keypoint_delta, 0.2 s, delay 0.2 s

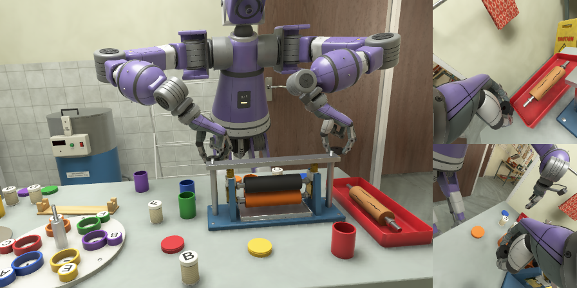R -22 268 788, 0 100 0, 97 0 22, 26, tips 15 26 124, 24 66 125, 6 68 125, -10 43 56. L 339 264 803, 0 100 -1, -98 0 18, 26, tips 14 -26 124, 23 -67 125, 6 -68 125, -10 -43 55. Base. Camera 1190, -1 28 96, 100 5 0

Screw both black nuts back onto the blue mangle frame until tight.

R501484483517501496481501508t501516496i499491497m500492498r500500500 L491483482514500491485500509t501488497i499505499m500506498r500500500 B500500500
